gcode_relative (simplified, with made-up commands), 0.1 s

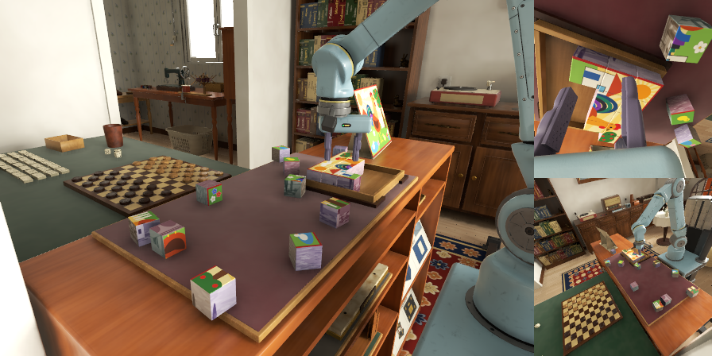R 448 -27 108, 0 1 -100, 81 58 0, 49. Base. Camera 125 609 309, 58 -74 -34, -78 -62 0

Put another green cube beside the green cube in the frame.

G91 G1 X6.3 Y1.9 Z-0.3 A0.1 B0.1 C-9.5 S48.8
